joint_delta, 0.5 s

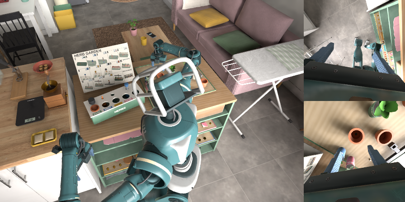R joints 67 101 -76 78 -83 82 67, 281 -670 138, 0 1 -100, -100 1 0, 72. L joints 113 64 -87 124 -68 103 -117, 339 250 295, 0 0 -100, 0 -100 0, 110. Torso joints 391. Base. Camera -82 537 1174, 22 -63 -75, -95 -31 -2

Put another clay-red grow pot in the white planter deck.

R460482431449540400452500
